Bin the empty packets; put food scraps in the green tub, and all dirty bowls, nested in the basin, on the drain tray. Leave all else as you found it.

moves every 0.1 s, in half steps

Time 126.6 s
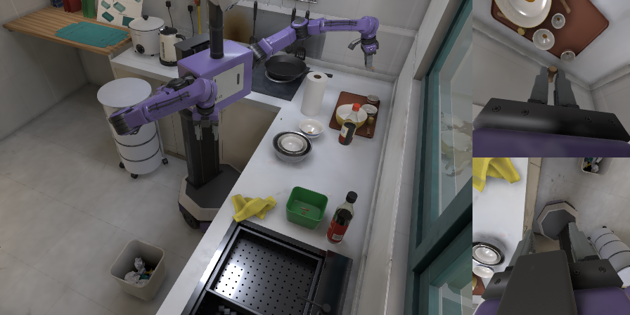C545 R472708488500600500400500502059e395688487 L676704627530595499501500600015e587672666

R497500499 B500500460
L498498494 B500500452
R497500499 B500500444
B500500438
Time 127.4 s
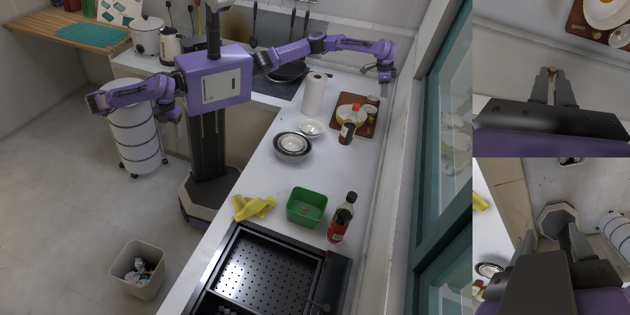C545 R433708494500600500407500536059e361688520 L672704555528595489535500594015e602672621

R498500501 B500500417
B500500416
L500500500500502500500 B500500415
B500500416
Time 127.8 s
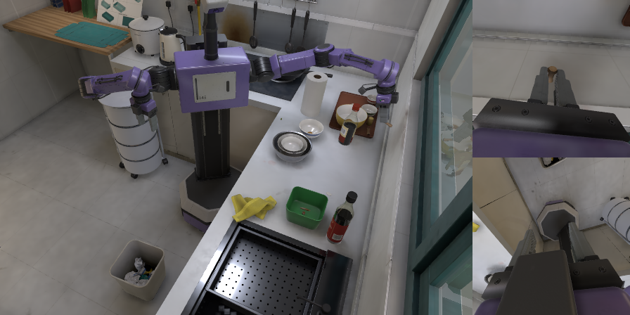C545 R411708505500600500416500555059e344688549 L658704513525595484554500584015e603672589

B500500419
B500500423
B500500428
B500500434
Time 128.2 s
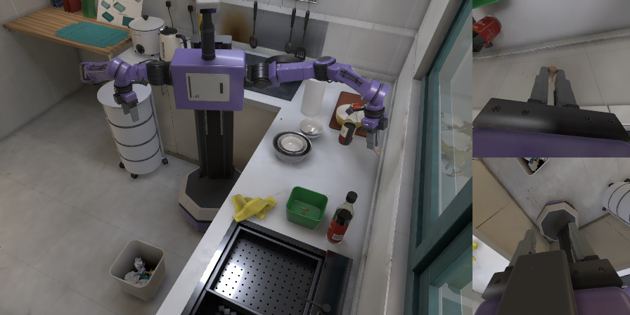C545 R388708523500600500433500574059e336688579 L629704468520595478574500567015e597672559

B500500441
B500500448
L503500501 B500500456
R502500499 L503500503 B500500465
